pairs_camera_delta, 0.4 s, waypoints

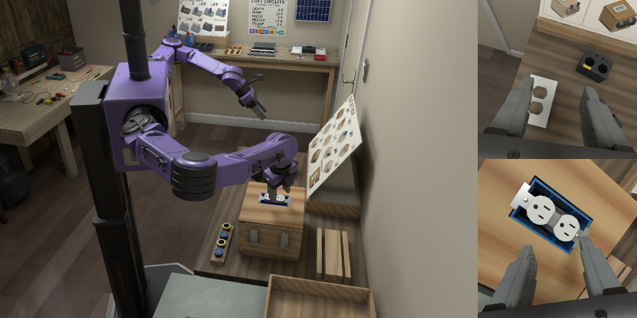R 130 108 1201, 6 67 74, 80 -47 37, 47. L 104 -196 1613, 63 68 38, -7 54 -84, 51. Base. Camera 934, 1 -84 -54

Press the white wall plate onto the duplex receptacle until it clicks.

R: position x=+7 y=+5 z=-22 rotation rx=+10.0 ry=+22.0 rz=+15.7 | L: position x=+0 y=+0 z=+0 rotation rx=+0.0 ry=-0.1 rz=+0.0 | base forward=+0 left=+0 turn_left=+0.0
